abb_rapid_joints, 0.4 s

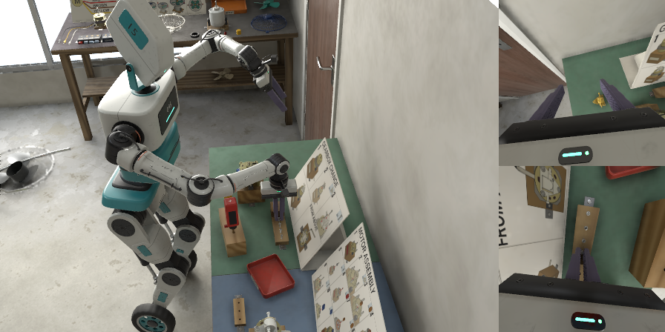R joints 72 17 -78 62 -108 87 119, 567 -121 45, 0 0 -100, -97 -26 0, 8. L joints 101 66 -86 117 -108 84 60, 524 317 279, 53 8 -85, 16 -99 0, 90. Torso joints 349. Base. Camera 777 -1526 1456, -17 76 -63, 98 18 -4
T_ROB_R: MoveAbsJ [71.8,17.3,-78.1,62.4,-108.1,87.4,118.9], vmax, fine, tool0;
T_ROB_R: g_MoveTo 8.0;
T_ROB_L: MoveAbsJ [100.6,66.0,-86.0,117.0,-107.9,83.9,60.1], vmax, fine, tool0;
T_ROB_L: g_MoveTo 90.2;
Set_torso [349.1];
Set_base [0.0,0.0,0.0];

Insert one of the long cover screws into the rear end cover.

T_ROB_R: MoveAbsJ [74.8,18.3,-77.0,65.2,-106.3,91.0,118.3], vmax, fine, tool0;
T_ROB_R: g_MoveTo 0.0;
Set_base [0.0,0.1,0.0];
